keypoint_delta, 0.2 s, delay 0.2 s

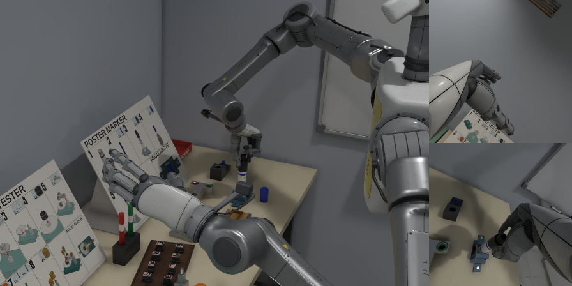R 125 934 1979, 0 100 -1, 68 1 73, 19, tips 15 26 134, 17 76 136, 7 47 80, -11 43 71. L -102 557 1140, -37 -4 93, 85 38 36, 104, tips 9 10 133, 25 -112 135, 7 -113 135, -11 -113 131. Base. Camera 1069, 2 41 91, 100 -4 0

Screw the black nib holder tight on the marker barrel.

R500499499533501493467500513t500500500i500499500m500500500r500500499 L500500500500500501501499501 B500500500
